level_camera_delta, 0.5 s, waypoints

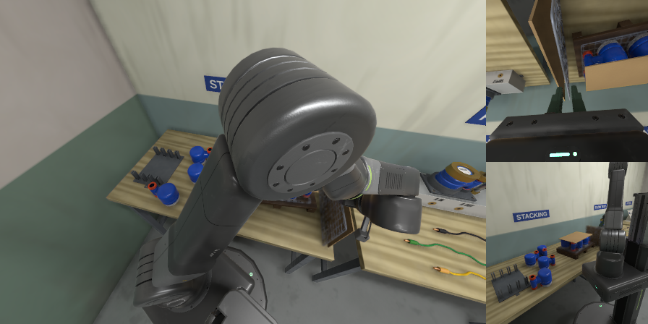R 359 502 283, 17 77 62, -96 0 27, 16. Base. Head -53 49. Camera 750, 0 76 66, 100 0 0

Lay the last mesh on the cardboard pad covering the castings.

R506542522500498500500 B500500500
